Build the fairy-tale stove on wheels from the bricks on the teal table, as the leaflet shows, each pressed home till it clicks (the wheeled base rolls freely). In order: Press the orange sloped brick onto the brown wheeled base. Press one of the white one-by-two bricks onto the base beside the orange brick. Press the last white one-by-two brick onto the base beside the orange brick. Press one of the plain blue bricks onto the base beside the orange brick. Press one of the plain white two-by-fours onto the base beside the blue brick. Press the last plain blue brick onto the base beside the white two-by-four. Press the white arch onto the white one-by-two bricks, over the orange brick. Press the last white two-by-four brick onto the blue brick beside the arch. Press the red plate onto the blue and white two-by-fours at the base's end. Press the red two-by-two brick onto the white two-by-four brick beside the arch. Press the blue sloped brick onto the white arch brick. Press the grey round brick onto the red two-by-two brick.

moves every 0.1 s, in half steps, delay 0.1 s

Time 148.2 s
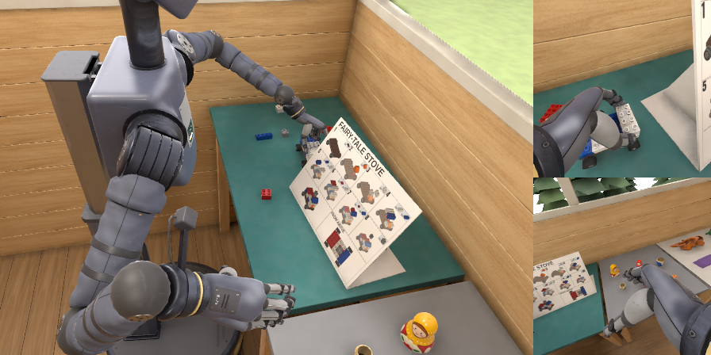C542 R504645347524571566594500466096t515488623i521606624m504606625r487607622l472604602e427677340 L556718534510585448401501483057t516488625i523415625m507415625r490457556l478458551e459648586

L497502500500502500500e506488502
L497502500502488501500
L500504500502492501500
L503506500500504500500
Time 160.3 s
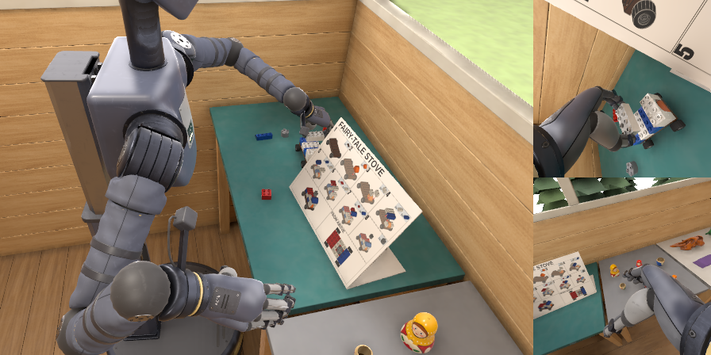C542 R504645347524571566594500466096t515488623i521606624m504606625r487607622l472604602e427677340 L555707541494592539401500485057t516489624i524416625m506417625r490457556l478458550e478650578

L499514502
L500508503
L500506500
hold
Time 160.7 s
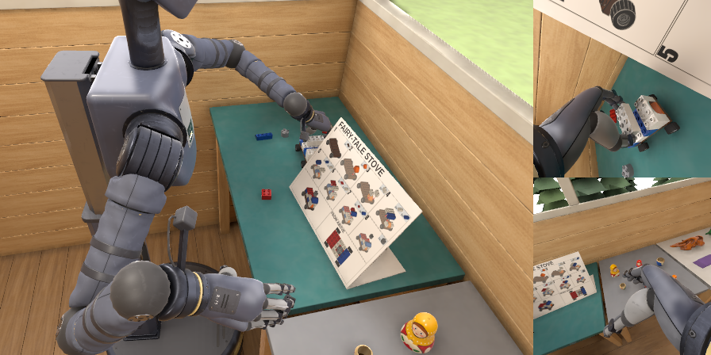C542 R504645347524571566594500466096t515488623i521606624m504606625r487607622l472604602e427677340 L555710541494592539401500485057t516489624i524416625m506417625r490457556l478458550e479651577

L500502500
hold
hold
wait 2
L496506499
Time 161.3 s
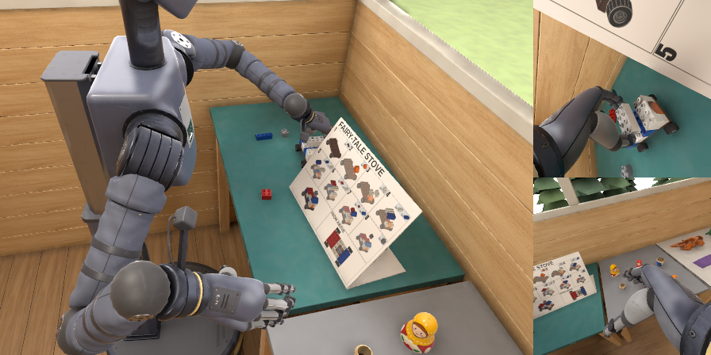C542 R504645347524571566594500466096t515488623i521606624m504606625r487607622l472604602e427677340 L555711540494592539401500485057t516489624i524416625m506417625r490457556l478458550e479651577

L496514499497500500500
L496520499
L497520500500500500500
L500516497
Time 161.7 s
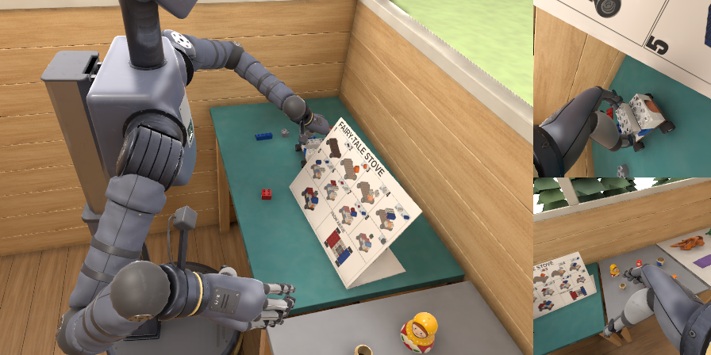C542 R504645347524571566594500466096t515488623i521606624m504606625r487607622l472604602e427677340 L554714540494592538401500485057t516489624i524416625m506417625r490457556l478458550e478652577

L502510497
L501508496
L500506497
L498506499
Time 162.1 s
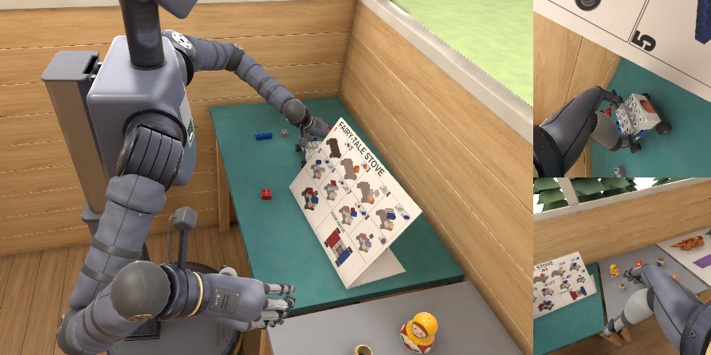C542 R504645347524571566594500466096t515488623i521606624m504606625r487607622l472604602e427677340 L554716540494592538401500486057t516489624i524416625m506417625r490457556l478458550e478654576

L500504500
L498504499500498500500
L498502499500496500500
L498502499500502500500
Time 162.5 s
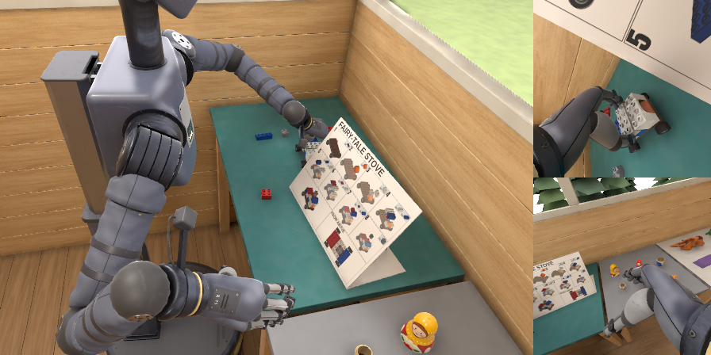C542 R504645347524571566594500466096t515488623i521606624m504606625r487607622l472604602e427677340 L554717539494592538401500485057t515489624i524416625m506417625r490457556l478458550e479654576

L500504500500506500500
L503504502500502500500
L505504504500496500500
L506504502500498500500
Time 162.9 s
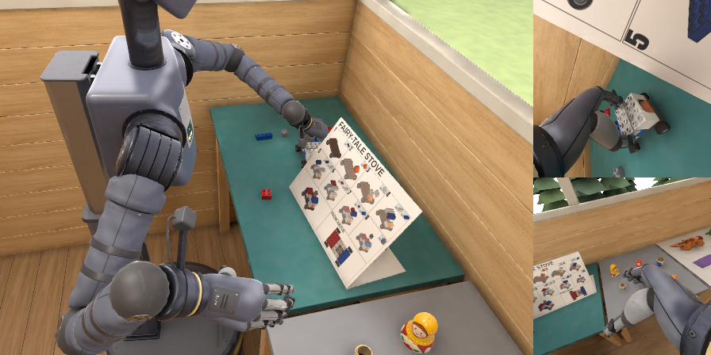C542 R504645347524571566594500466096t515488623i521606624m504606625r487607622l472604602e427677340 L554717539495592538401500486057t515489624i523417625m506417625r490457556l478458550e479654576

L502504501500504500500
L499504502
L496506502500500500500
L497512500500498500500
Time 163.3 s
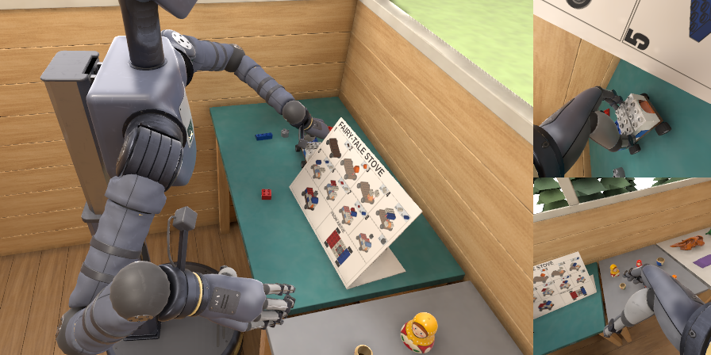C542 R504645347524571566594500466096t515488623i521606624m504606625r487607622l472604602e427677340 L555717539495592538401500486057t516489624i523417625m506417625r490457556l478458550e479654576

L497516500
L497516500
hold
L498516503
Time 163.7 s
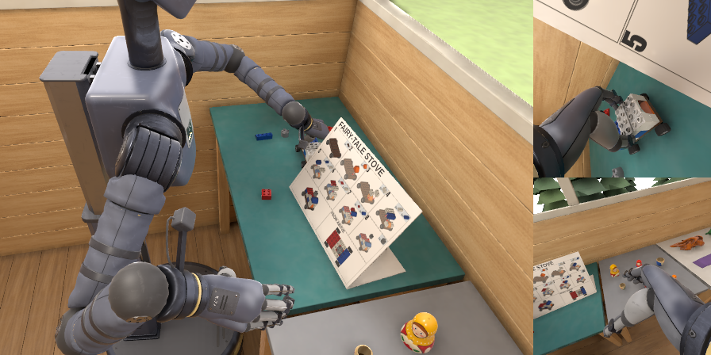C542 R504645347524571566594500466096t515488623i521606624m504606625r487607622l472604602e427677340 L555718539495592538401501485057t515489624i523417625m506417625r490457556l478458550e479655575

hold
hold
L498508503t503470495i499514499m500515497
L498500503t501490499i500505500m500505499
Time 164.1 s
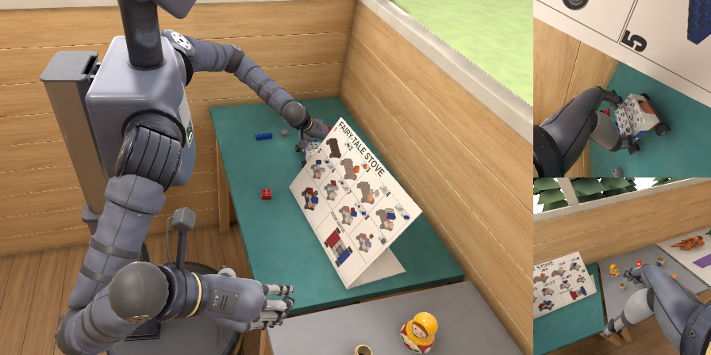C542 R504645347524571566594500466096t515488623i521606624m504606625r487607622l472604602e427677340 L555718539495592538401501485058t515489624i523417625m506417625r490457556l478458550e479655575

L498498503t500501500i500499500m500499500
Lt500502500i500498500m500498500
L497498500t500503500i500497500m500497500
L500494500497500500500t500504500i500497500m500497500
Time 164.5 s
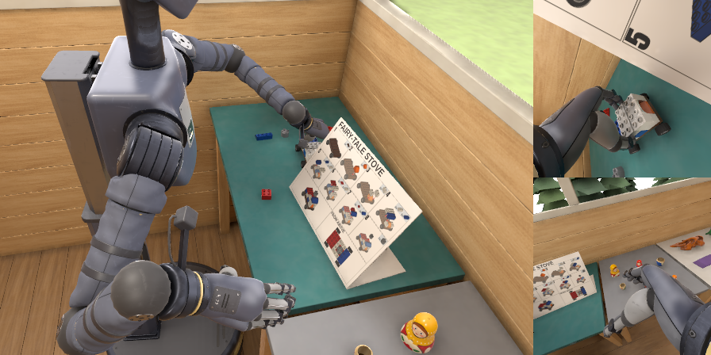C542 R504645347524571566594500466096t515488623i521606624m504606625r487607622l472604602e427677340 L554717539495592538401500486063t515492624i523414625m506414625r490457556l478458550e478654576

L500484503488500498500t500508500i500492500m500492500r500502504l500501504
L499474504480498497500t500505500i500494500r500501504l500501503
L495472503475498496500t500502500i500499500m500498500r500502507l501502506
L488474503473498496500r500500504l500501502
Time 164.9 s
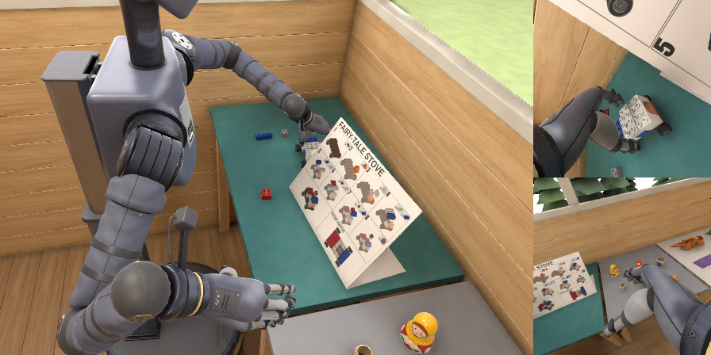C542 R504645347524571566594500466096t515488623i521606624m504606625r487607622l472604602e427677340 L554714540496596529401500485076t515498624i523407625m506407625r490458559l478459553e476652578

L467482497473498496500t500499500r500500504l501502503
L448494492474498497500i501501500r500500502l501501503e447470532
L451504494474498497500r500500502
L468508498475498496500
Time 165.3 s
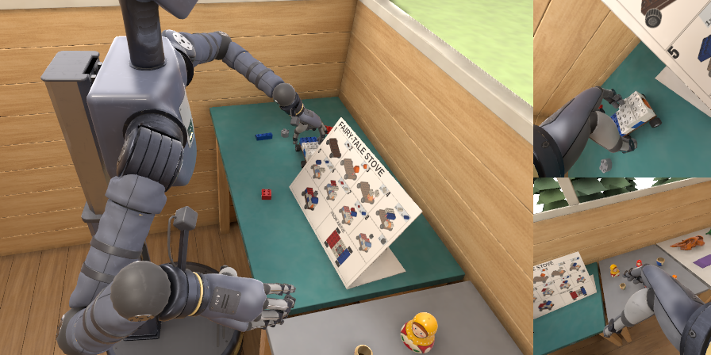C542 R504645347524571566594500466096t515488623i521606624m504606625r487607622l472604602e427677340 L546711538498600509401499484073t515497624i524410625m506409625r490459564l479461558e467647584

L487522500484500498500r500501501l500500501
L497534500r500501501
L500536500
L499544502i500498500m501499501
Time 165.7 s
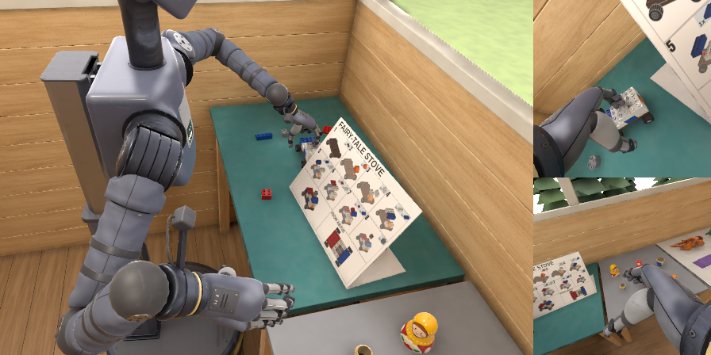C542 R503645347524571566594500466096t515488623i521606624m504606625r487607622l472604602e427677340 L544714537502600500401502483071t515497624i524412625m506411624r490460566l479462559e461646586

L498546503495500503500i500498500
L497550508492498507500i500496500m501497502
L497552508501498511500i500495500
L496552505510498516500i500494501m501495503
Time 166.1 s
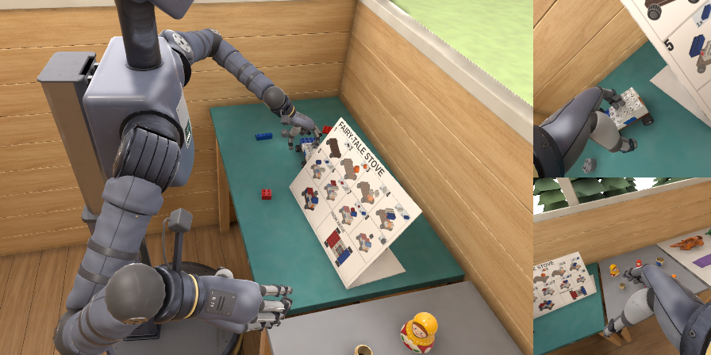C542 R503645347524571567594500466096t515488623i521606624m504606625r487607622l472604602e427677340 L545715537507600498402506483069t515497624i524414625m506413623r490460566l479461559e460646586

L498552503506500518500i500493501
L497544508496500517500i500493501m501494503
L497506510i500492501m501493503
L498466512i500492500m501493503
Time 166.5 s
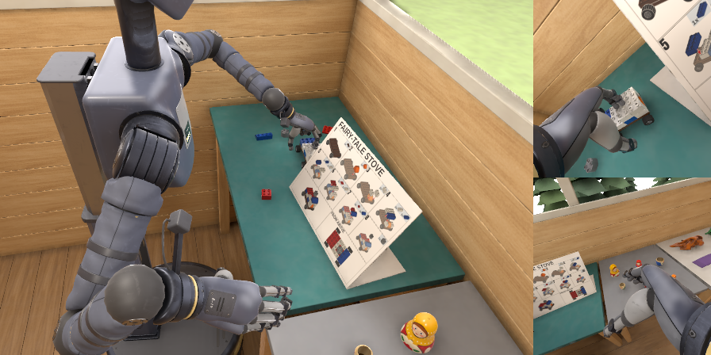C542 R503645347524571567594500466096t515488623i521606624m504606625r487607622l472604602e427677340 L544715537505600500402505483073t515497624i524410626m506409626r490460566l479461559e460646586

L503448505i500494500
L503450500i500500499m500501499
L497468495i500504500m500504498
L498484499
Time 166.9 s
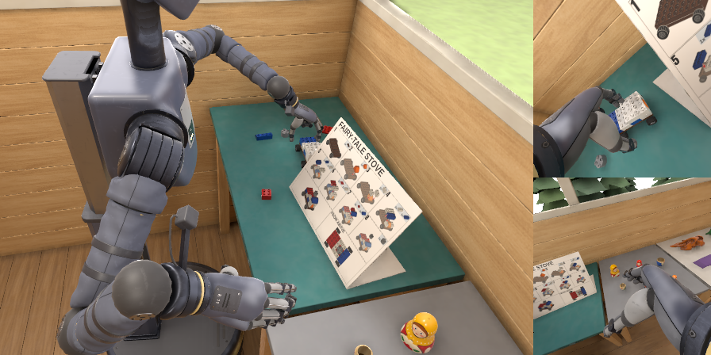C542 R504645347524571566594500466096t515488623i521606624m504606625r487607622l472604602e428677340 L544707537500600500401500483076t515497624i524406625m507407627r490460566l479461559e460643587

L502494501i500503500
hold
hold
hold
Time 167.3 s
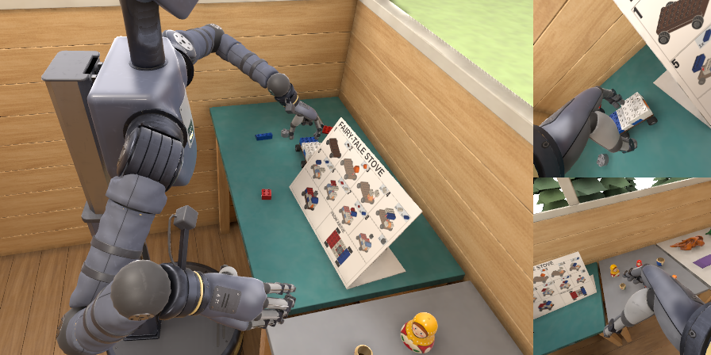C542 R504645348524571566594500466096t515488623i521606624m504606625r487607622l472604602e428677340 L544705537500600500401499483073t515497624i524410625m507409625r490460566l479461559e460642587

hold
hold
B504500500
B517500500
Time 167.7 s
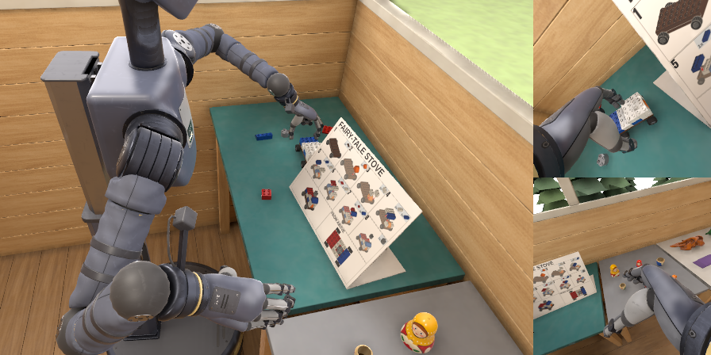C542 R504645347524571566594500466096t515488623i521606624m504606625r487607622l472604602e428677340 L544705537500600500401500483072t515497624i524410625m507409625r490460566l479461559e460642587

B533500500
B545500499
B548500499
B544500499
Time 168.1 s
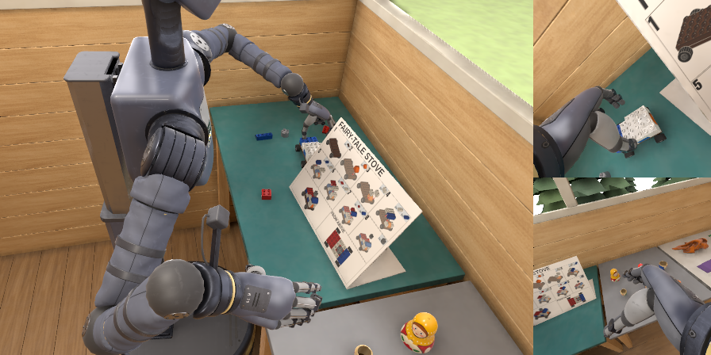C542 R522645349524571566594500465096t515488623i521606624m504606625r487607622l472604602e444677342 L562706539499600500401499483072t515497624i524410625m507409625r490460566l479461559e477642589

B531500500
B514500500
hold
hold
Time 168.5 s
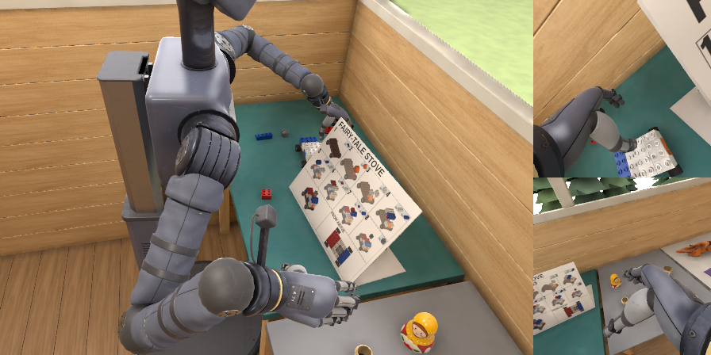C542 R530645350524571566594501466096t515488623i521606624m504606625r487607622l472604602e453677342 L570705539499600500401499483073t515497624i524410625m507409625r490460566l479461559e486642589

hold
hold
hold
hold
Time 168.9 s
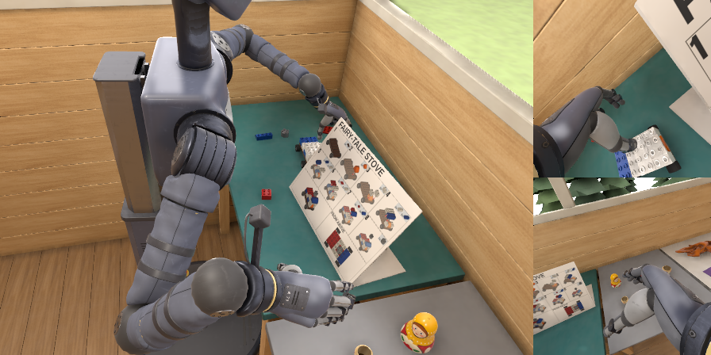C542 R529645350524571566594500465096t515488623i521606624m504606625r487607622l472604602e452677342 L569705539499600500401499483073t515497624i524410625m507409625r490460566l479461559e486642589

hold
hold
Lt500501500i499497500m499506499
Lt500506500i496492500m498523491
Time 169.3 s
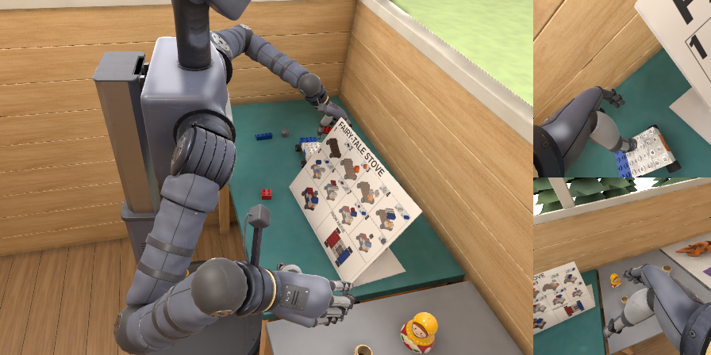C542 R529645350524571566594500465096t515488623i521606624m504606625r487607622l472604602e452677342 L569705539500600500401500483072t515497624i524410625m507410625r490460566l479461559e486642589

Lt500511500i494488500m499542470
Lt500513499i493489499m500538455
Li495493498m502522464
Lt500505499
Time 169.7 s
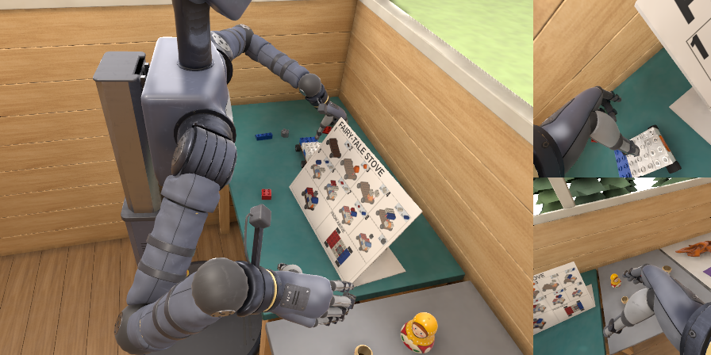C542 R529645350524571566594500465096t515488623i521606624m504606625r487607622l472604602e452677342 L569705539500600500401500483070t515509624i517396624m506454588r490460566l479461559e486642589

Lm500502493
Lm500500495
L500498503t500495502i500504501
L504494521497502500500t500486502i500512501
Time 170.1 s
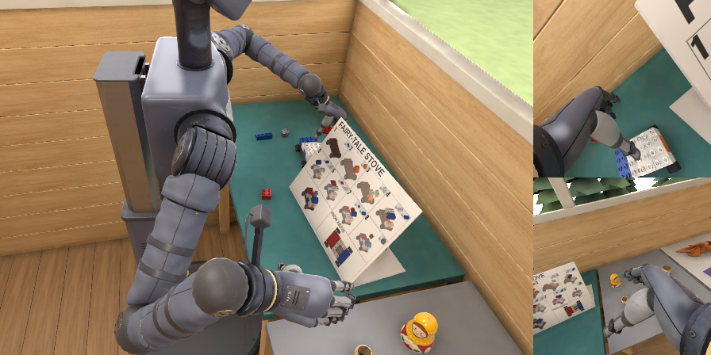C542 R529645350524571566594500465096t515488623i521606624m504606625r487607622l472604602e452677342 L569705539500600500401499483070t515512623i515398625m506457575r490460566l479461559e486642589

L508490542493506499500t500487501i500510500
L509490566486510499500t501489500
L512494581480514497500i500500499
L514498585477516497500i500500499
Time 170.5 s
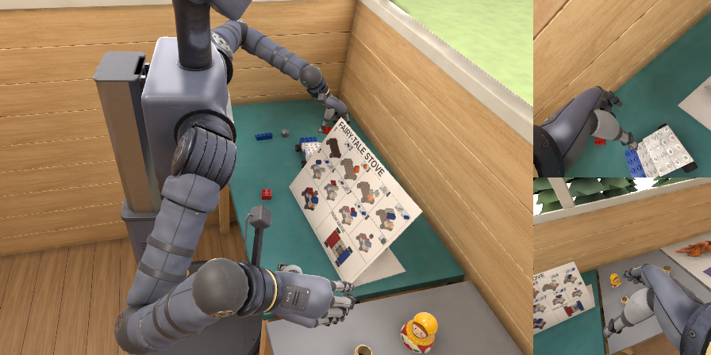C542 R529645349524571566594500466096t515488623i521606624m504606625r487607622l472604602e452677342 L571704549500600493401499489049t515497627i515410626m506456574r490460566l479461559e481638591

L514504582476518499500t500503499i500502500
L515510581478520498500t500495501i501512500m500500498r500500499l500499499
L516516579483524499500t500499500i500500499m501500500r500500501l500499500
L515524581488526498500m500500501
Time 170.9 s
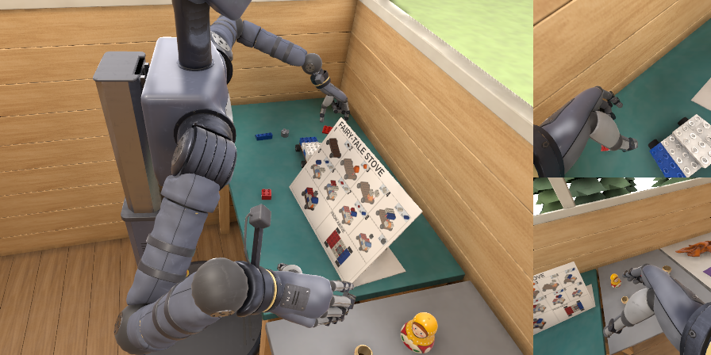C542 R529645350524571566594500465096t515488623i521606624m504606625r487607622l472604602e452677342 L574705566499597477400499503044t516495625i516416625m506456573r490460565l478461559e475634593

L518534583497526498500t499502499i499493500m500500501r500500501
L516542579504524498500
L512546568510518497500
L509544553510512497500
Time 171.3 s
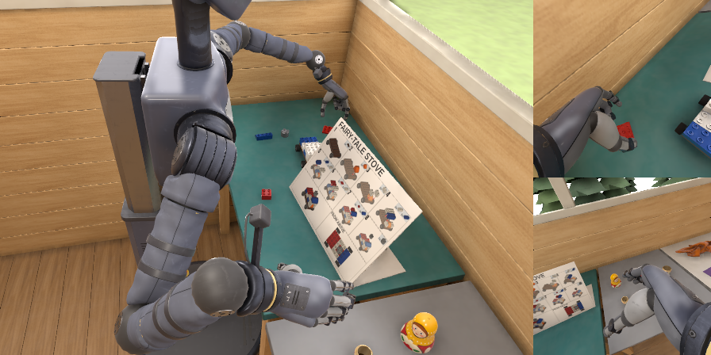C542 R529645350524571566594500465096t515488623i521606624m504606625r487607622l472604602e452677342 L578714585495597477402500521048t515496624i515410625m506456574r490460566l478461559e483642590

L506540538506508499500
L504530524503504500500
L503520512503502500500
L501512506
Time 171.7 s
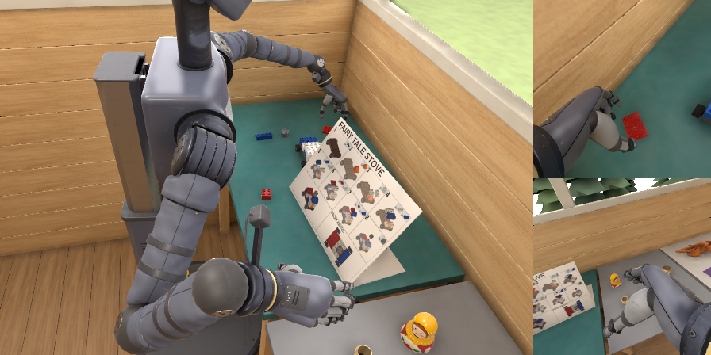C542 R529645350524571566594500465096t515488623i521606624m504606625r487607622l472604602e452677342 L579720591495598479403500525048t515496624i515410625m506456574r490460566l478461559e487646588

hold
L500500500
hold
hold
L502510501
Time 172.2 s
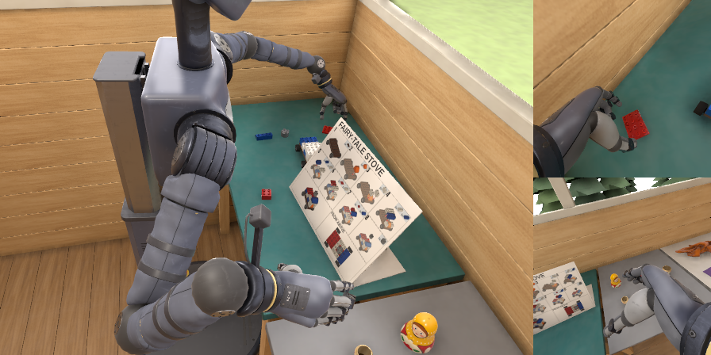C542 R529645350524571566594500465096t515488623i521606624m504606625r487607622l472604602e452677342 L579721591495598480403500525048t515496624i515410625m506456574r490460566l478461559e488647587

L502524501
L502534501
L502538501
L500534500e515512491
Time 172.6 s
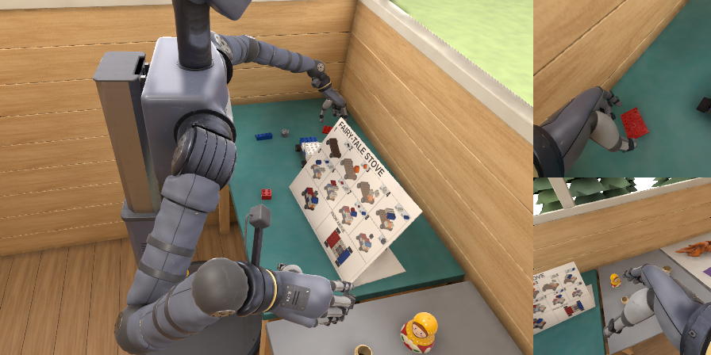C542 R529645350524571566594500465096t515488623i521606624m504606625r487607622l472604602e452677342 L579726592495598480403500525048t515496624i515410625m506456574r490460566l478461559e490650586

L500526500
L502516501
L498510499t500499498i500503495
L500510500t500495492i500505492
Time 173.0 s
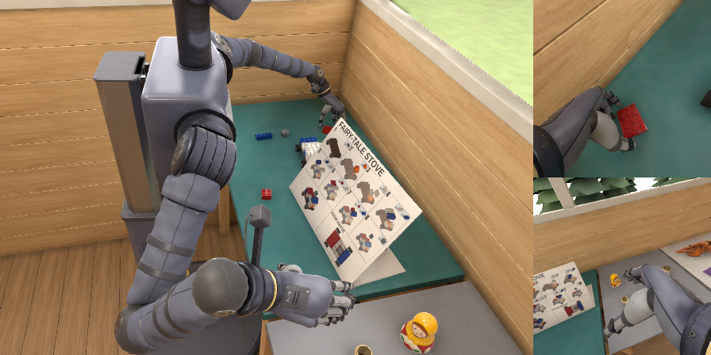C542 R529645350524571566594500465096t515488623i521606624m504606625r487607622l472604602e452677342 L579731592495598480403500525048t515496624i515410625m506456574r490460566l478461559e492652584

L500512500i500504492
L501514498t500497493i500504492
L500512500t500495491i500504493
L500508500t501494491i501505492
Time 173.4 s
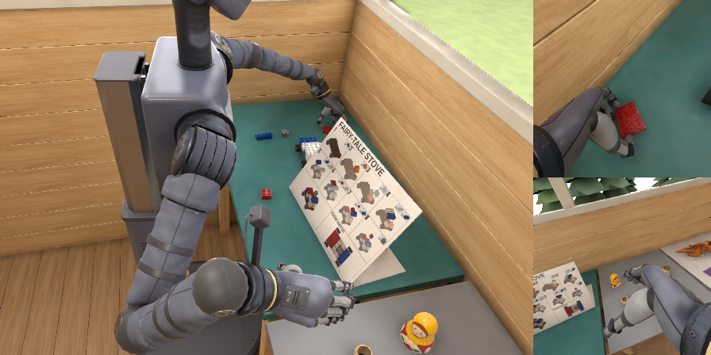C542 R529645350524571566594500465096t515488623i521606624m504606625r487607622l472604602e452677342 L579734591495598480403500525039t515491616i515417615m506456574r490460566l478461559e493654583

L500506500t500499499i500501499
Lt499498503i500504502m500500499r500500499
Lt499496503i501506502m500500497r500500497l501500498
L498496499
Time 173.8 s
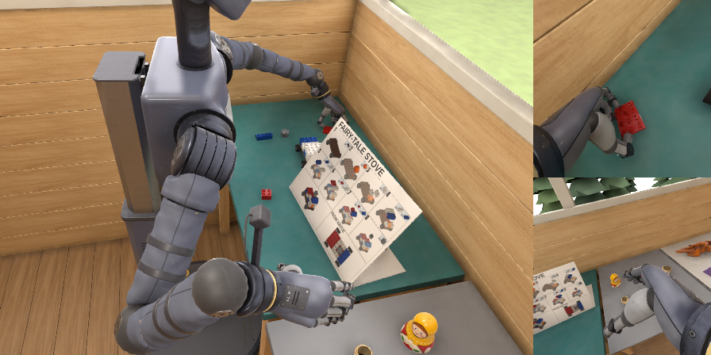C542 R529645349524571566594500465096t515488623i521606624m504606625r487607622l472604602e452677342 L580734591495598480403500525036t516488613i515419612m506456574r490460566l478461559e494655583

L498492499t500495498i501506498m500500497r500500497l501500497
L499484502m500500497r500500497
L499480502t500494498m500500497l500500498
L500476500
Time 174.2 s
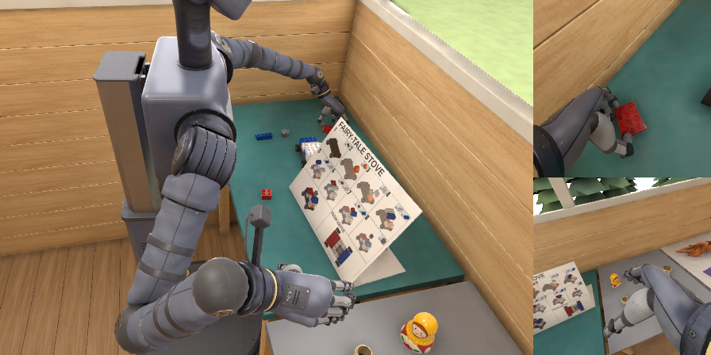C542 R529645350524571566594500465096t515488623i521606624m504606625r487607622l472604602e452677342 L579732592495598480403500525036t516488612i515420612m506456570r490460562l479460556e493653584

L501476498t500492499i501507499m500500497r500499497l500499498
L500472500t500491499m500500497l500499498
L500468500t500490498i501509498m500500497r500499497l500499498
L500470500
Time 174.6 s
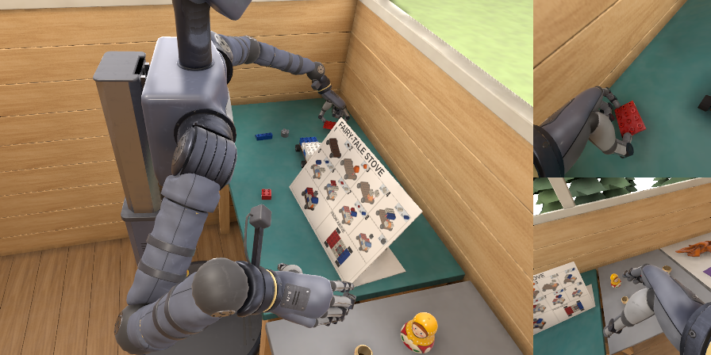C542 R529645350524571566594500465096t515488623i521606624m504606625r487607622l472604602e452677342 L579727591495598480403500525035t515488612i516419612m506456566r490459559l479459554e491650585

L500474500m500499498r500499498l500499498
L500482500
L500488500
L500494500m500500499r499499499
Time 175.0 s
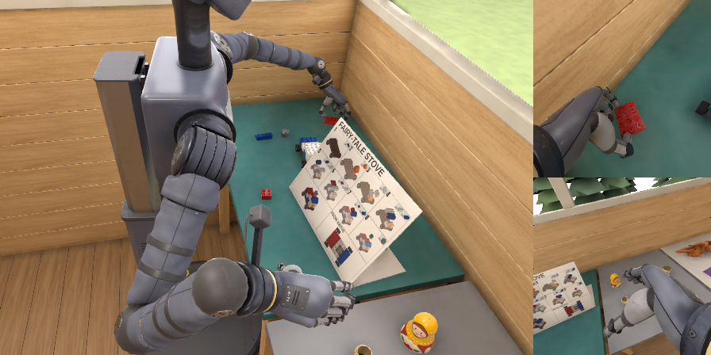C542 R529645350524571566594500465096t515488623i521606624m504606625r487607622l472604602e452677342 L579722591495598480403500525036t515488612i515419612m506455564r490458557l478458552e489648587

hold
hold
L490488487502496501500
L477474471502492501500
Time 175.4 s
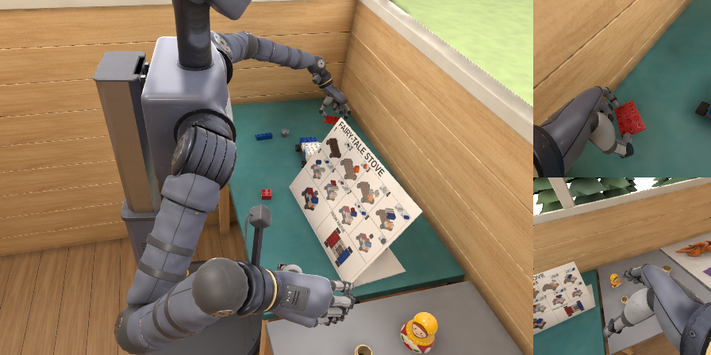C542 R529645350524571566594500465096t515488623i521606624m504606625r487607622l472604602e452677342 L579721591495598480403500525036t515488612i515419612m506455563r490458556l478458551e489647587

L462464455503486500500
L453460440503480500500
L450464435502474501500
L451470436502470501500
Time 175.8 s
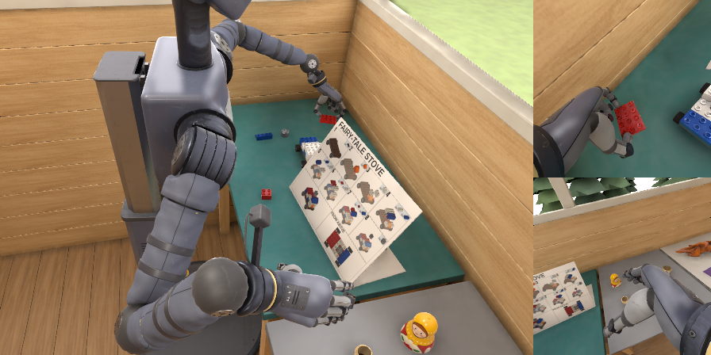C542 R529645350524571566594500466096t515488623i521606624m504606625r487607622l472604602e452677342 L571714581497598482401499513036t515488612i515419612m506455563r490458556l478458551e477638592

L453476434503470502500
L451480433503470502500
L451486433502474501500
L451494436500478503500
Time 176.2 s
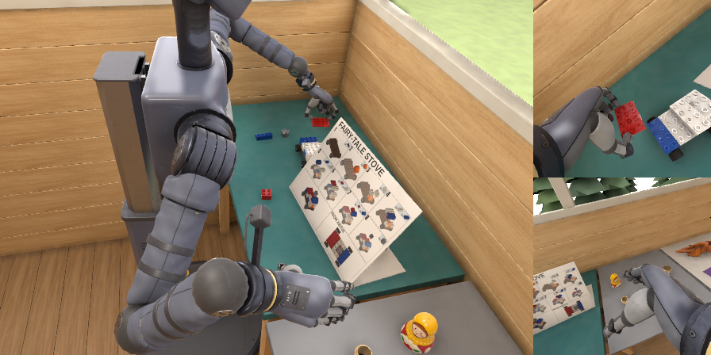C542 R529645350524571566594500465096t515488623i521606624m504606625r487607622l472604602e452677342 L561709567499599484400498492036t515488612i515419612m506455563r490458556l478458551e467628594

L459502445499484502500
L470512458500490500500
L481516472
L490518487
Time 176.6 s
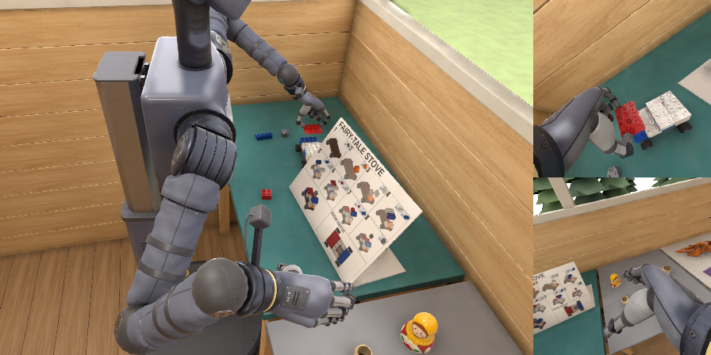C542 R529645350524571566594500465096t515488623i521606624m504606625r487607622l472604602e452677342 L552710557500599485402498482036t515488612i515419612m506455563r490458556l478458551e464625594

L497516498
L500512500
L500508500
L500506500
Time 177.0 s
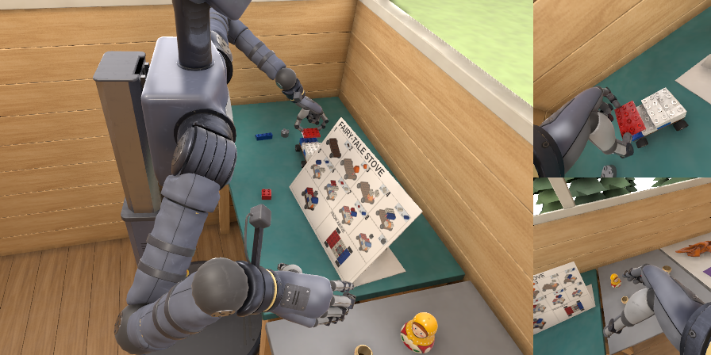C542 R529645350524571566594500465096t515488623i521606624m504606625r487607622l472604602e452677342 L552713556500599484402497482036t515488612i515419612m506455563r490458556l478458551e465627594

hold
hold
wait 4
L500510503497500500500
L500518503
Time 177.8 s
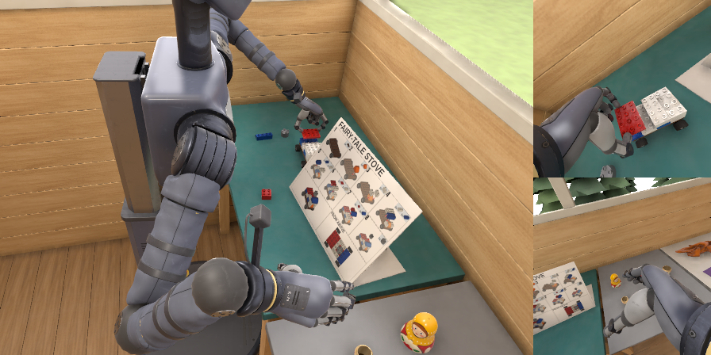C542 R529645350524571566594500465096t515488623i521606624m504606625r487607622l472604602e452677342 L552713556500599484402497482036t515488612i515419612m506455563r490458556l478458551e465627594

L499524502497498500500
L500524500
L500522500500500500500
L500514500
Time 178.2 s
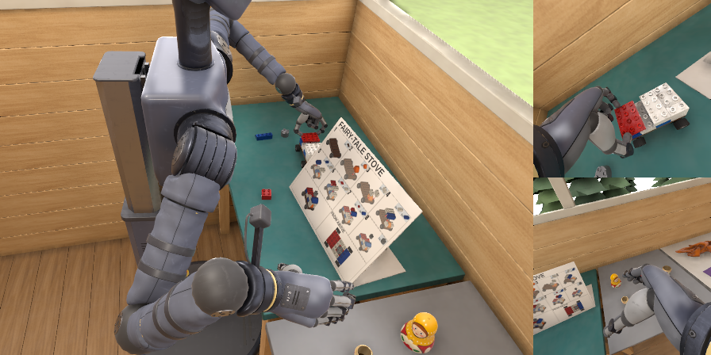C542 R529645350524571566594500465096t515488623i521606624m504606625r487607622l472604602e452677342 L552719556500598483402497481036t515488612i515419612m506455563r490458556l478458551e467629594

L500508500500496500500
L502504501500494500500
L503502500500502500500
L503500500500510500500
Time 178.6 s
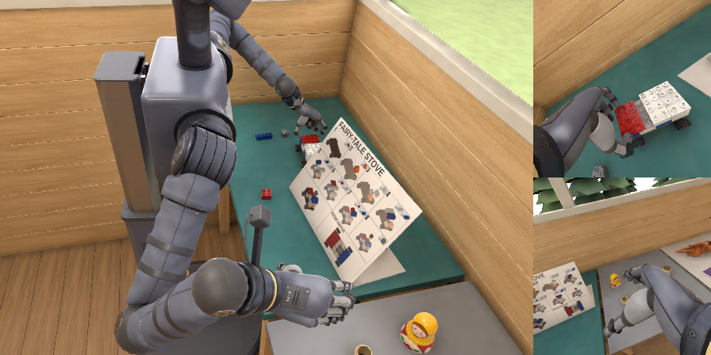C542 R529645350524571566594500465096t515488623i521606624m504606625r487607622l472604602e452677342 L552720556500598483402497479036t515488612i515419612m506455563r490458556l478458551e467630593

L500500500500502500500
L494502501500492500500
L494502501500498500500
L497500500500508500500
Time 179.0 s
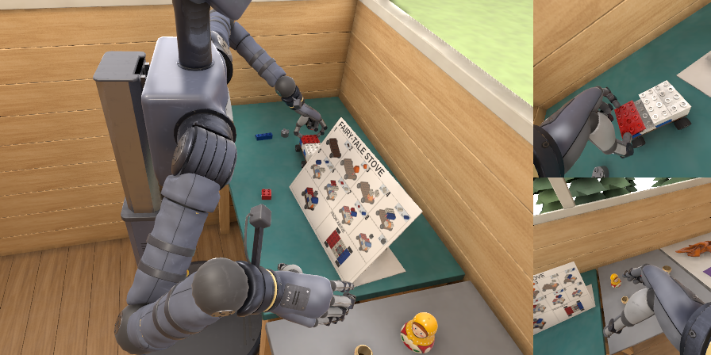C542 R529645350524571566594500465096t515488623i521606624m504606625r487607622l472604602e452677342 L552720556501598482402497480036t515488612i515419612m506455563r490458556l478458551e467630593

L498500499502502501500
L498500499502492501500
L500502500500494500500
L502504501500502500500
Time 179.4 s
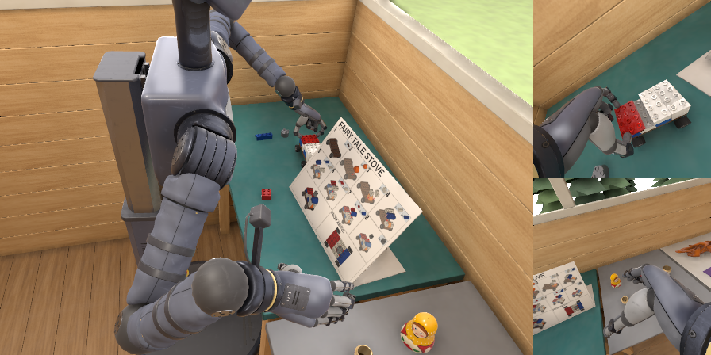C542 R529645350524571566594500465096t515488623i521606624m504606625r487607622l472604602e452677342 L552720556500599483402497479036t515488612i515419612m506455563r490458556l478458551e467630593

L502506501500504500500
L502508501
L500508500
L500508500
